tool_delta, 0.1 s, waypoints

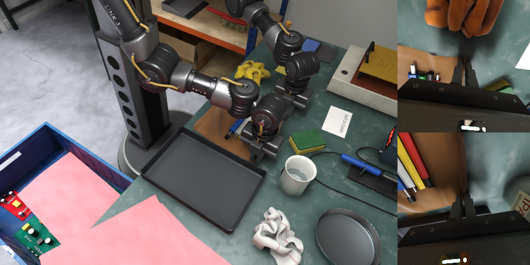R 175 721 461, 0 100 0, 82 0 -57, 8. L 300 722 646, 3 100 4, 82 0 -57, 8. Base. Camera 741, 0 79 61, 100 0 0

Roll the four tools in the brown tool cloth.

R500500500499501500501 L500499500500500500496 B500500500
